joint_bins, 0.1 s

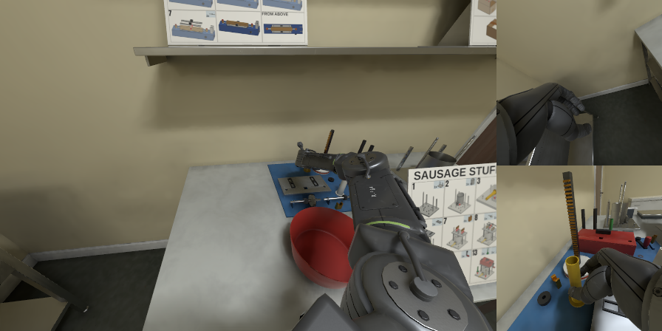R joints 83 68 -115 53 42 -51 158, 517 -745 86, 60 -37 -71, -52 -85 0, 7, tips 13 26 104, 13 53 105, 5 38 53, -8 34 48, -18 34 44. L joints 128 68 -109 119 82 -74 52, 491 268 309, 0 0 -100, -100 0 0, 24, tips 13 -21 104, 18 -57 105, 3 -58 105, -10 -58 102, -23 -60 92. Torso joints 696. Base. Head -37 35. Camera 124 -54 583, 65 -49 -58, -60 -80 0

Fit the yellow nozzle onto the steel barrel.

128 128 128 128 128 128 128 0 129 129 128 128 128 128 128 128 128 128 128 128 128 129 127 128 128 128 128 128 128 128 75 128 128 128 128 128 128 128 128 128 128 128 128 128 128 128 128 128 128 128 128 128
